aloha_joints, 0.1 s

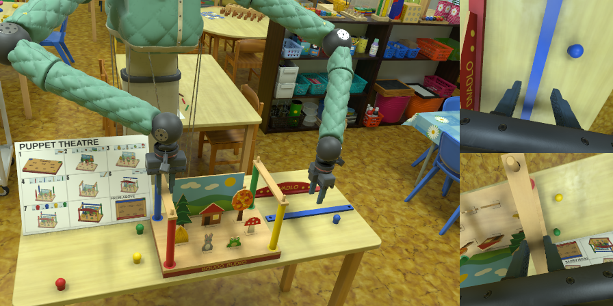R joints 74 36 -95 90 -104 75 59, 821 -147 240, 1 0 -100, -5 -100 0, 25. L joints 62 52 -94 81 75 -61 -58, 785 438 88, 0 0 -100, 100 -3 0, 50. Torso joints 911. Camera 1790 -391 1006, -77 35 -53, 35 93 11
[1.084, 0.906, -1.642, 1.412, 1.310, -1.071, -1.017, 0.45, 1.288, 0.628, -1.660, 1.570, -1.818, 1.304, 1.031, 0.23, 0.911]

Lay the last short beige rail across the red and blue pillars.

[1.084, 0.905, -1.642, 1.412, 1.310, -1.071, -1.017, 0.45, 1.288, 0.628, -1.660, 1.570, -1.818, 1.304, 1.031, 0.40, 0.911]
